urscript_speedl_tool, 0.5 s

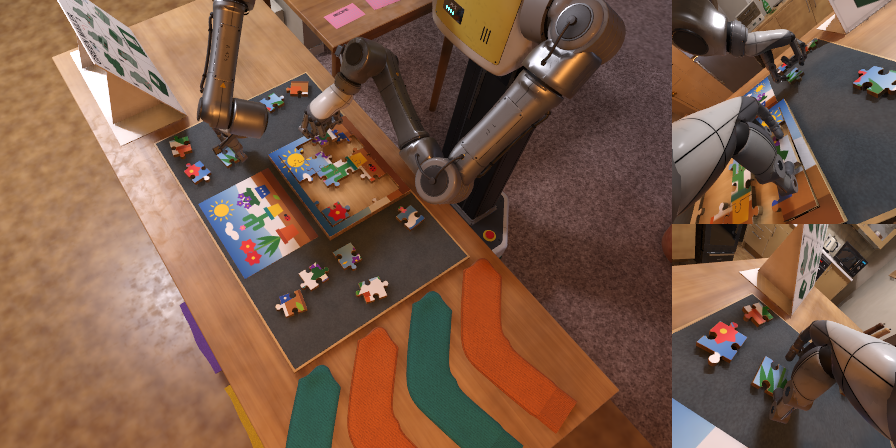R -270 1023 799, -1 100 1, -63 -1 78, 30, tips 14 18 122, 16 83 124, 7 47 80, -11 44 71. L -37 1005 843, -1 100 0, 83 1 56, 26, tips 15 -22 122, 17 -79 124, 7 -49 68, -11 -47 60. Base. Camera 1896, 0 87 49, 100 0 0

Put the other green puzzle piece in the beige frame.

speedl(in_tool([0.000, -0.002, 0.001, 0.00, 0.00, 0.00]), a=5) # right
rq_move(181) # right
set_thumb([0.000, 0.000, 0.000]) # right
set_index([0.000, 0.000, 0.000]) # right
set_middle([0.000, 0.000, 0.000]) # right
set_ring([0.000, 0.000, 0.000]) # right
speedl(in_tool([-0.002, 0.000, 0.004, 0.00, 0.00, -0.01]), a=5) # left
rq_move(230) # left
set_thumb([0.000, 0.000, 0.000]) # left
set_index([0.000, 0.000, 0.000]) # left
set_middle([0.000, 0.000, 0.000]) # left
set_ring([0.000, 0.000, 0.000]) # left
set_base([0.000, 0.000, 0.000])
